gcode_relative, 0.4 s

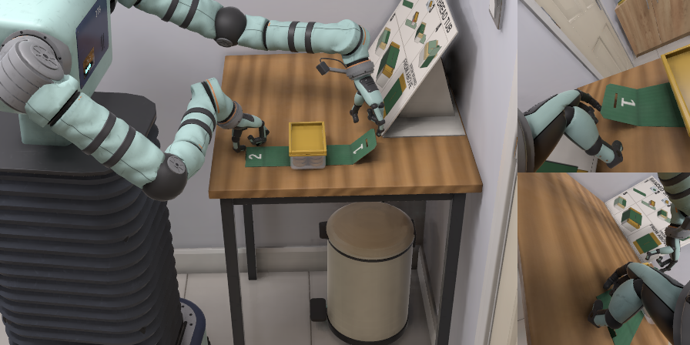R 379 133 798, 2 1 -100, 80 61 2, 14, tips 15 21 91, 14 58 92, 5 37 62. L 641 177 842, -8 -8 -99, -72 70 0, 40, tips 13 -4 98, 12 -78 101, 5 -37 63. Base. Camera 689 -1441 1868, -15 80 -58, 99 15 -5

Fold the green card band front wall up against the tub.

T1 G91 G1 X0.0 Y0.0 Z0.0 A0.0 B0.0 C0.0 S15.8
T2 G91 G1 X-26.4 Y-0.8 Z-11.8 A-1.6 B1.3 C-6.5 S50.8
T2 M100 (thumb) 0.6 3.0 1.0
T2 M100 (index) -0.7 -1.5 -0.1
